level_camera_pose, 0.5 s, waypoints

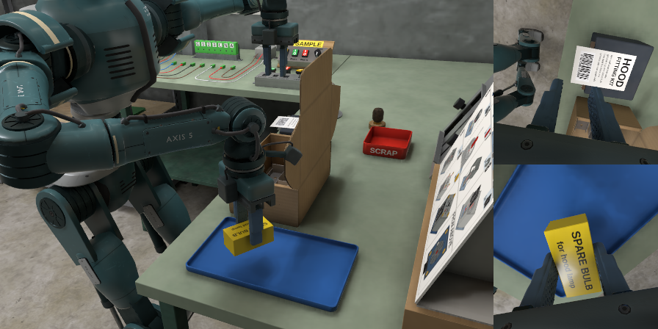R -21 471 654, 0 100 0, 49 -1 -87, 39. L 58 338 1168, 0 100 0, 91 0 -41, 30. Base. Camera 549, -2 46 89, 100 5 0
R495618413500600500549499413039 L515584542500600500591500459030 B500500500

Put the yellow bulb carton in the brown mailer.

R494599430500600499569500427037
